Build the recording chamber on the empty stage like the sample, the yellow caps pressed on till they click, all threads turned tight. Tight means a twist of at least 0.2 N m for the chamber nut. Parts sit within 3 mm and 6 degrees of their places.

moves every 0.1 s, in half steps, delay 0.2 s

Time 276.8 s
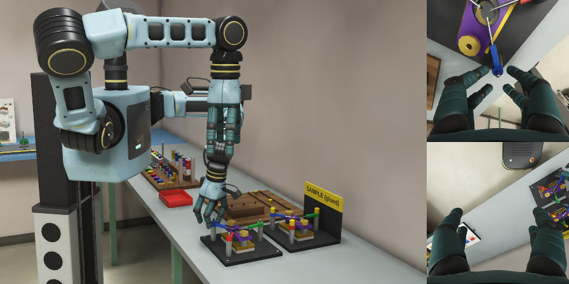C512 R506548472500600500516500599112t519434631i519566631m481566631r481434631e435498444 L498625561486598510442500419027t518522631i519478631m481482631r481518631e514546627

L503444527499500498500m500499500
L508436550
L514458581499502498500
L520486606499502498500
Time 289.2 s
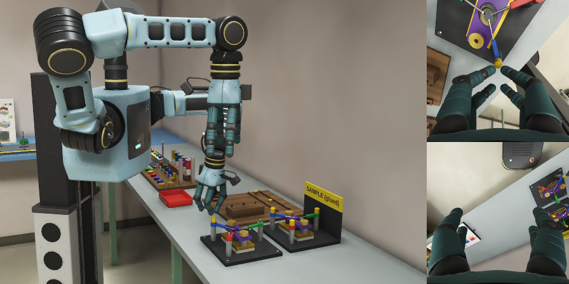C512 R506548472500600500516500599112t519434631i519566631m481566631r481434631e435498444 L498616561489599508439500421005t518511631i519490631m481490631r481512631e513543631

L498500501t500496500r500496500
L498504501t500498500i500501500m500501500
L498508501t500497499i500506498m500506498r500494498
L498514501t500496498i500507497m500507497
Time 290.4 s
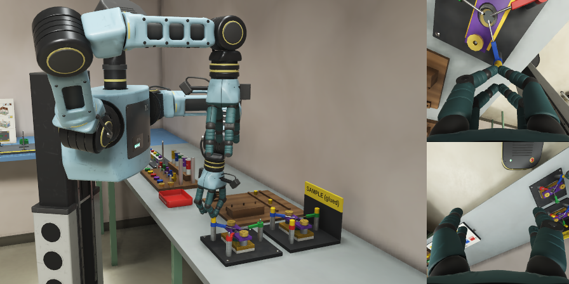C512 R505548472500600500516500599112t519434631i519566631m481566631r481434631e435498444 L498618561491599507439500421000t518506630i519494631m481495631r481507631e514545631

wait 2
L497516502t500497499i500508497m500507497r500493497
L497510502t500503500i500500499m500498498r500501498
L497500502t500510501i500491500m500489500r500509500
L498488504t500512501i500487501m500486500r500512500
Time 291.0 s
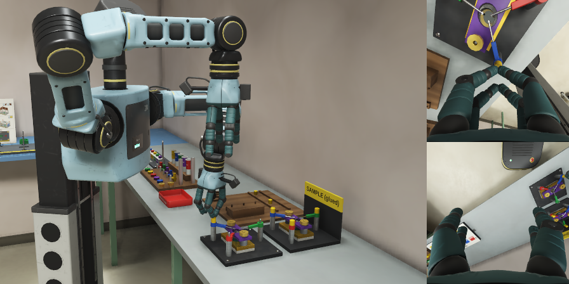C512 R506548472500600500516500599112t519434631i519566631m481566631r481434631e435498444 L498618561491599507439500421000t518506630i519494631m481495631r481507631e514545631

L502472511502498503500t500512501i500486501
L511462524501492502500t500506500i500491501
L531474552500480500500t500502500i500497500e476480556
L552492581499470498500r500501500
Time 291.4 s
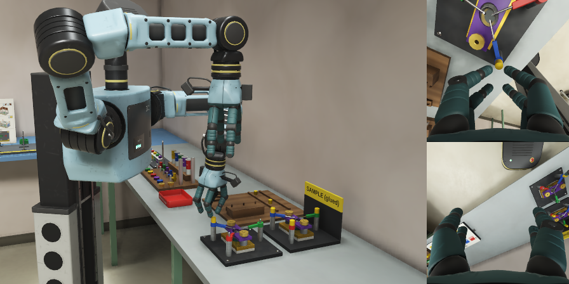C512 R506548472500600500516500599112t519434631i519566631m481566631r481434631e435498444 L498616562489599508439500421020t518519631i519482631m481483631r481518631e513544631

L567510604500462500500
L573518617500458500500
L575520621501456497500
L576520622501454497500
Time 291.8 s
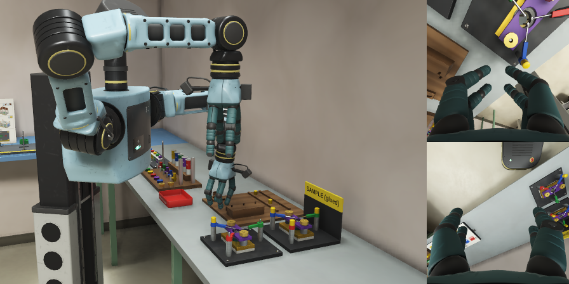C512 R506548472500600500516500599112t519434631i519566631m481566631r481434631e435499444 L507615575488599505454499411023t518519631i519481631m481481631r481519631e508542644

L576520622501454497500e433506569
L579522623502454499500
L579522623503456498500
L579522623502456496500
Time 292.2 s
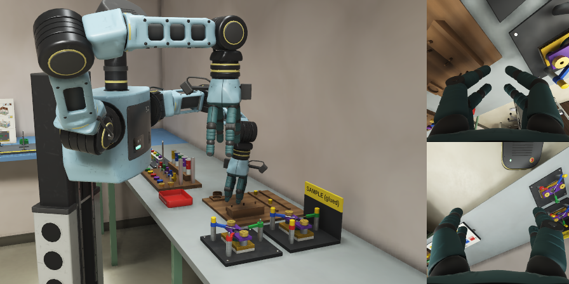C512 R506548472500600500516500599112t519434631i519566631m481566631r481434631e435499444 L520618595487599501478499402023t518519631i519481631m481481631r481519631e496544660

L576520622502456496500
L576520622502454496500
L578520621502454496500
L578520621502454499500
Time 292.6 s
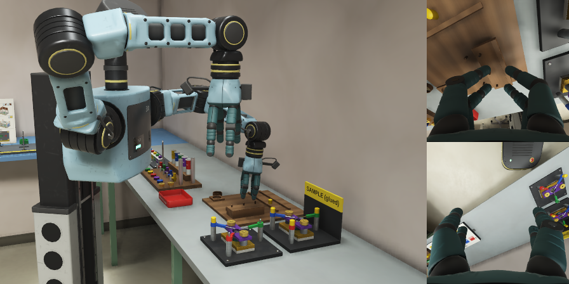C512 R506548472500600500516500599112t519434631i519566631m481566631r481434631e435499444 L533622615488599499504499400023t518519631i519481631m481481631r481519631e487545667

L572520613502458499500
L564522599503464498500e513500491
L544526569502474496500
L525528539
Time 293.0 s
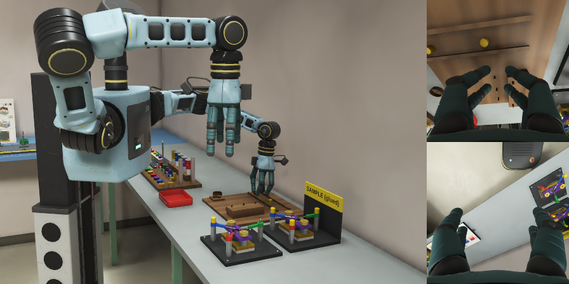C512 R506548472500600500516500599112t519434631i519566631m481566631r481434631e435499444 L545625635489599496529499404023t518519631i519481631m481481631r481519631e485547668

L511522517
L503512505502498499500
hold
hold
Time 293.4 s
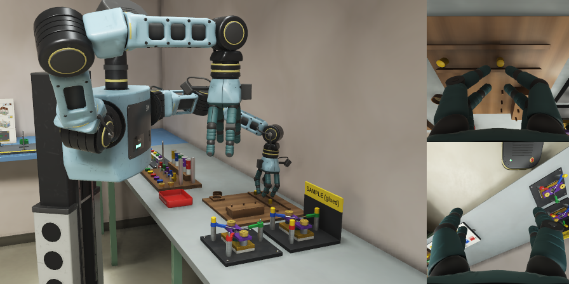C512 R506548472500600500516500599112t519434631i519566631m481566631r481434631e435498444 L550630642490599495537499407023t518519631i519481631m481481631r481519631e487547666

hold
hold
hold
L498498497
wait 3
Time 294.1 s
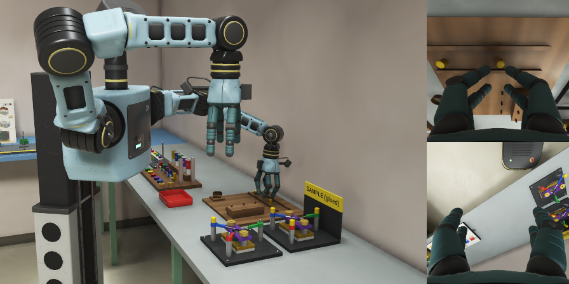C512 R506548472500600500516500599112t519434631i519566631m481566631r481434631e435498444 L550630642490599496538500407023t518519631i519481631m481481631r481519631e487548666

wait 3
L498510494
L499520491
L499526491
L498526497
